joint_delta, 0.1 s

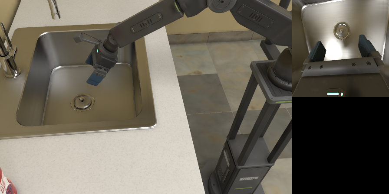R joints 7 57 66 19 24 153, 655 -106 893, 58 6 -81, 9 -100 0, 94. Camera 540 642 1571, -7 -67 -74, -100 9 1

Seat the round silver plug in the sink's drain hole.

R503439560489511507500
